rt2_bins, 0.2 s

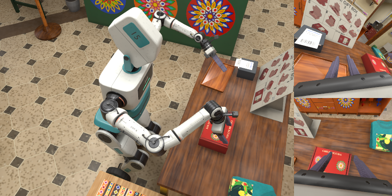R 628 -85 1000, 39 21 -90, 6 -98 -21, 90. L 520 405 957, 79 -37 -49, 0 -80 60, 31. Base. Camera 544 -918 2233, -25 57 -78, 93 37 -2

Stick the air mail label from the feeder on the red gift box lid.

0 128 128 128 128 128 128 76 131 160 122 83 134 152 193 128 128 128
